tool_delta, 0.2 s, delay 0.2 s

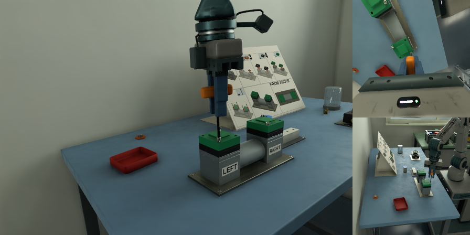R 71 110 449, 1 100 0, 23 0 -97, 15. Base. Camera 275, -2 26 96, 100 6 0

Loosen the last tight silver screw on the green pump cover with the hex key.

R500500505500500505485 B500500500
